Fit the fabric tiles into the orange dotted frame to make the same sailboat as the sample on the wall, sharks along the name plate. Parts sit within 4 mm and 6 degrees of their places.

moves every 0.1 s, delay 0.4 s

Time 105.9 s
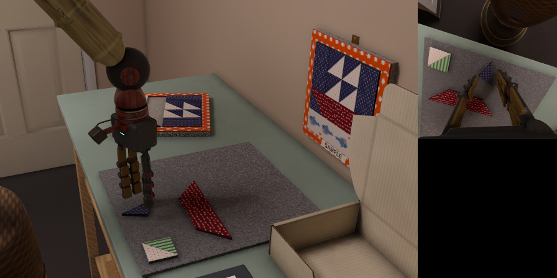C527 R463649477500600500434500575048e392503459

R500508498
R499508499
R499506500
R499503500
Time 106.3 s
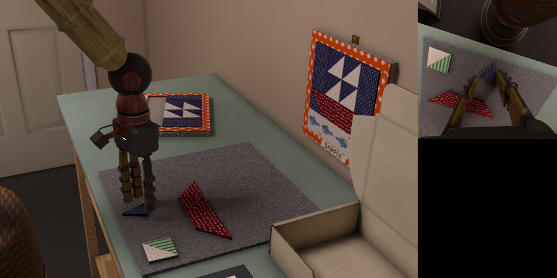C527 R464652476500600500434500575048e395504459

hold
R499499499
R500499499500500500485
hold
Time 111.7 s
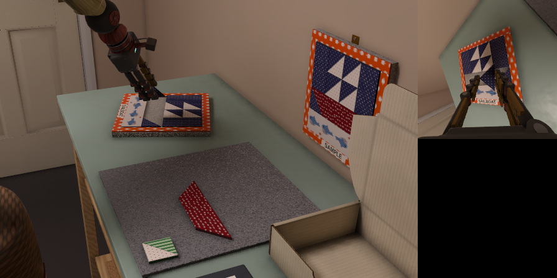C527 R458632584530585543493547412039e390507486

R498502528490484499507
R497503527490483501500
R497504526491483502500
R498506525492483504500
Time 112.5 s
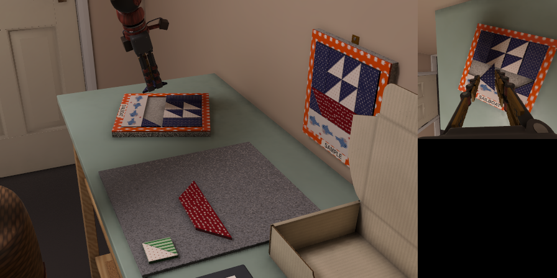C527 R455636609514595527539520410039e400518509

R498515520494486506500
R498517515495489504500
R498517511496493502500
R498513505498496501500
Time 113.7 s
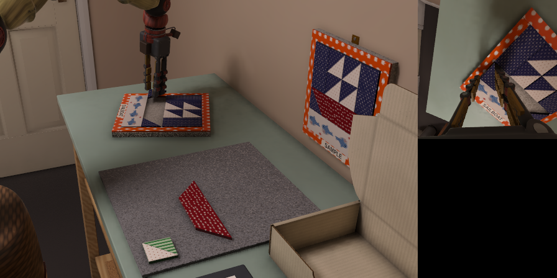C527 R454650628490599509571513431039e413545534

R499505498
R498502500
R498500501
R498500500
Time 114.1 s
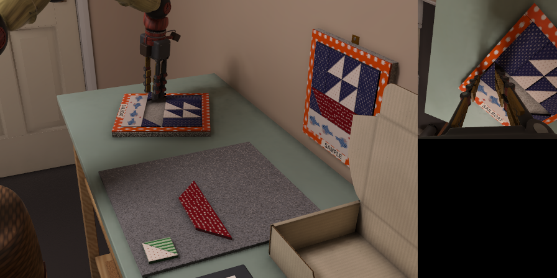C527 R453652628489599507571513431039e413546535

R499500499500500500510
R499499498500500500508
hold
hold
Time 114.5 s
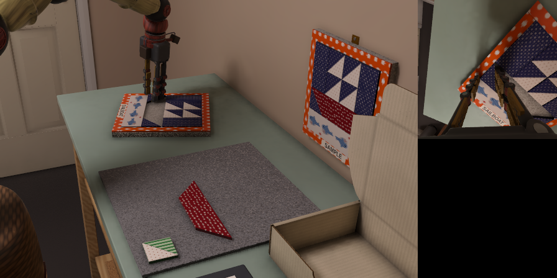C527 R453654629489599507571513431039e413547535

hold
R500497499
hold
hold
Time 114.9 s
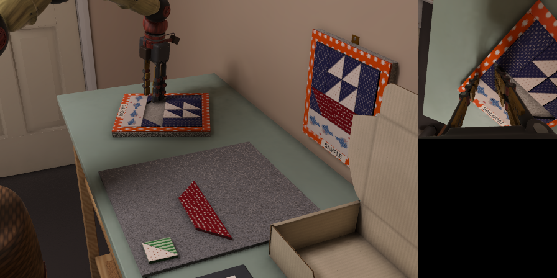C527 R453654629489599507571513431045e413547535

hold
R499493497501500500500
R500486495502501499500
R502479490504503498500
R503477483506506496500
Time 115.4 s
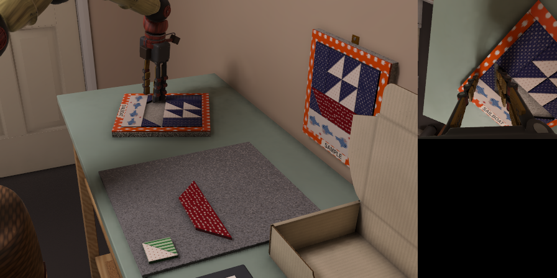C527 R453654629489599507571513431047e413547536

R505477476508509493500
R506479471509511491500
R508483469509512490500
R509487468508513490503
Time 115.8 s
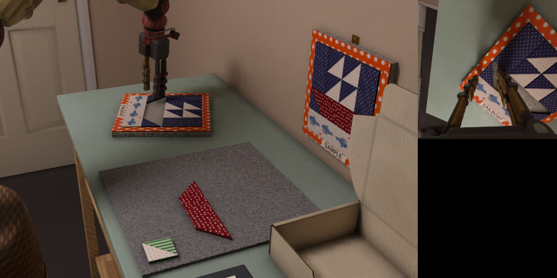C527 R454649626491599511569515429047e412542532

R509489466509514491500
R509490464510515492507
R509490461511515494500
R510491459512514496511
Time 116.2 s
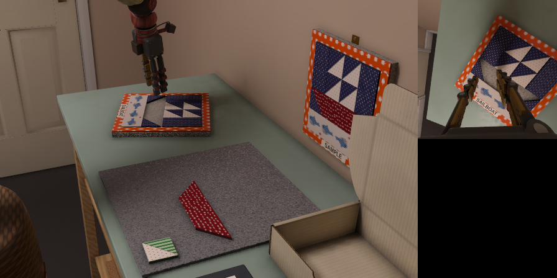C527 R457642615507597525559516421047e406526518

R511493457512515498500
R511494455511515498506
R512495453510516499500
R512495450509517501504
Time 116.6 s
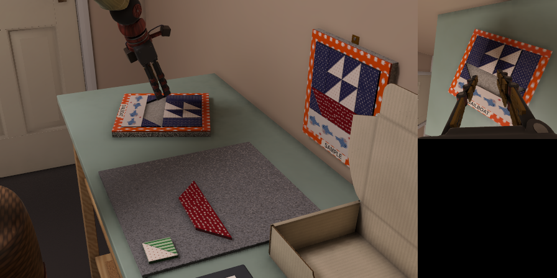C527 R461638600523591536542524413053e399516503

R513497448506518503500
R514497446504518505500
R515498444503518505500
R515498443503518505500
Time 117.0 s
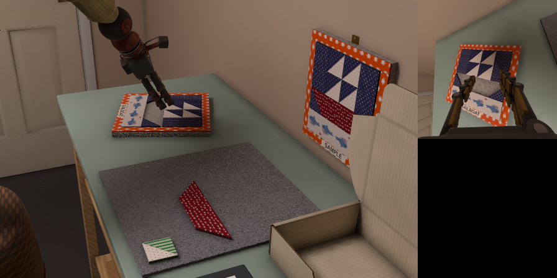C527 R467637581534583544523538410064e395510488

R515499443503519505500
R515499444503519505500
R516499443503519504500
R516499443503519504500
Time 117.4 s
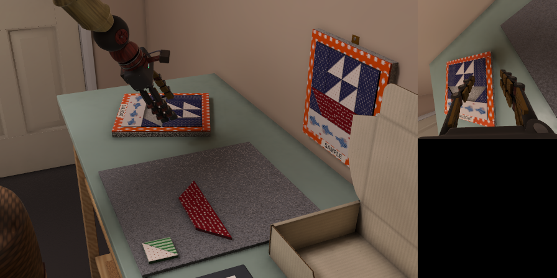C527 R472636559540583540497545411066e391507477

R515500444501519506500
R514501446499518508500
R514501449498517510500
R513502451497517511500
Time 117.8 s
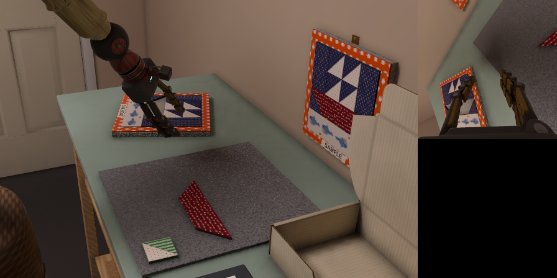C527 R478636539544583534473548417066e388505469

R512502453497516512500
R511503455496516512500
R510504457496515512500
R510505458496515513500
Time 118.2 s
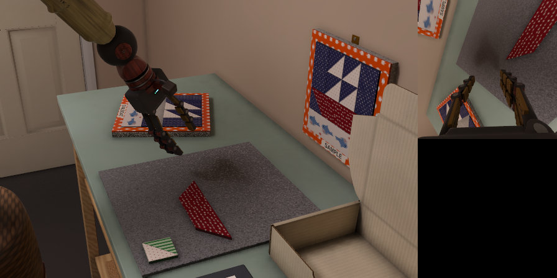C527 R484637516541588523445544429066e387504464

R510506460496514514500
R509507461496514514500
R508509465496513513500
R507510468497511513500
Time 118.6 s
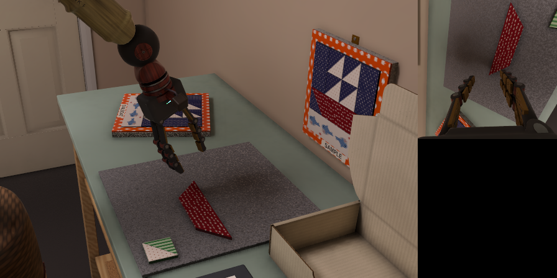C527 R488639498529595511424530442066e392504463

R505513474497509511500
R504514481498507508500
R501512489498504504500
R500508495499502502500
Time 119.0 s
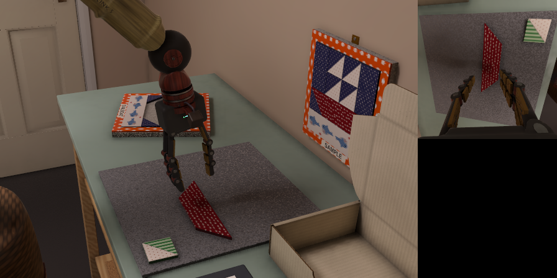C527 R492643483511599503411511457066e403506462

R499503498
R500500499
hold
hold
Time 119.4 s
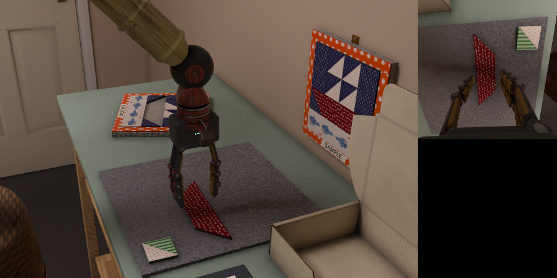C527 R493649476500600500407500464066e414510462

R499499500
hold
R499499501
R499499501
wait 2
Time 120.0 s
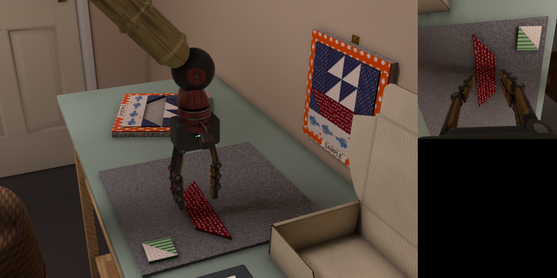C527 R494649476500600500406500465066e415511462

hold
R501503500
R503507501
R503510501
R501509500
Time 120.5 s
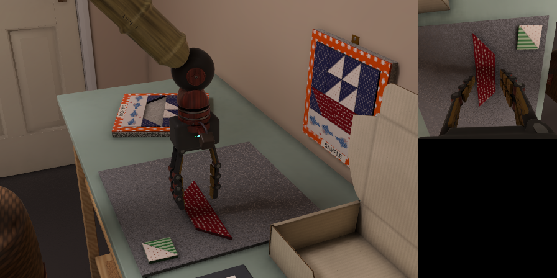C527 R494650477500600500406500465066e415511462

R499508499
R499507499
R499505499
R499502500
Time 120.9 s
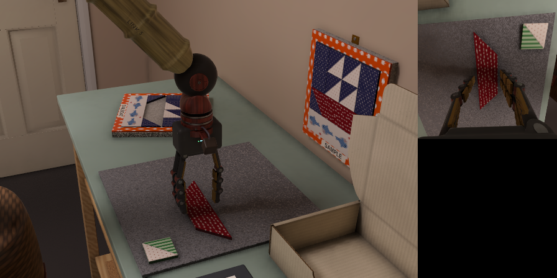C527 R495653477500600500406500465066e417512462

hold
hold
R500498499500500500484
hold
